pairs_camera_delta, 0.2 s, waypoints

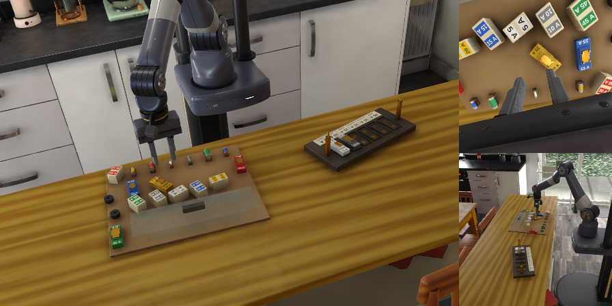R -172 12 1254, 9 81 58, -94 27 -22, 36. Base. Camera 823, -9 -81 -58

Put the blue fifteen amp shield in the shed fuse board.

position x=-51 y=+18 z=-1 rotation rx=+0.0 ry=+0.5 rz=+0.6 | base forward=+0 left=+0 turn_left=+0.0
